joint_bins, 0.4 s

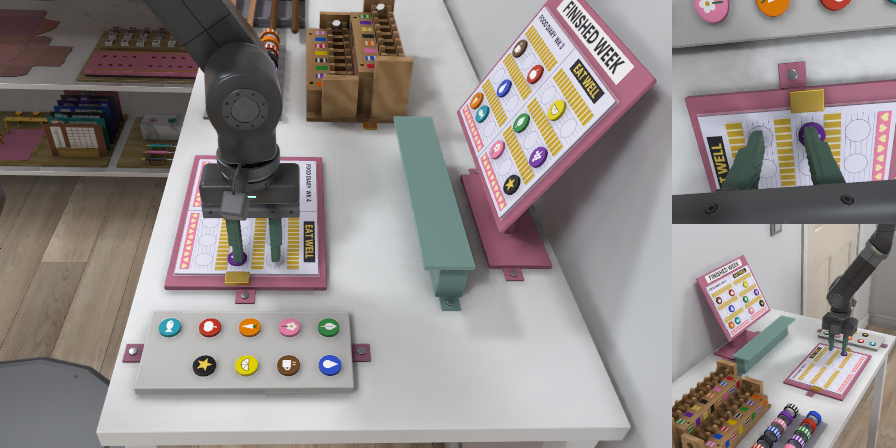R joints 0 49 99 0 32 98, 509 -69 29, 2 0 -100, -99 15 -2, 36. Torso joints 479. Camera 482 -629 564, 17 73 -66, 98 -18 5

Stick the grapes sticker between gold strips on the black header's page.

129 133 121 132 138 124 83 128
